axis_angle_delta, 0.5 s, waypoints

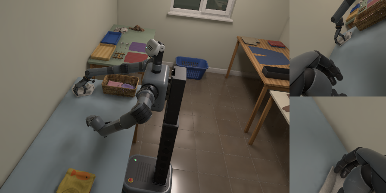R 735 -293 826, 3 2 -100, 80 60 3, 48, tips 17 14 124, 26 79 125, 6 79 124, -15 79 121. L 412 274 983, 14 -20 -97, -55 80 -24, 28, tips 17 -25 124, 25 -68 125, 6 -69 124, -15 -69 121. Base. Camera -18 1423 2098, 7 -82 -57, -98 -15 9

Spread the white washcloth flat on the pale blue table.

right position: 0.2 0.1 0.0; gripper: 4.8; thumb: 0.0 0.0 -0.1; index: 0.0 0.0 0.0; middle: 0.0 0.0 0.0; ring: 0.0 0.0 0.0
left position: 0.0 0.0 0.0; gripper: 2.7; thumb: 0.0 0.0 0.0; index: 0.0 -0.1 0.0; middle: 0.0 0.0 0.0; ring: 0.0 0.0 0.0
base: 0.0 0.0 0.0
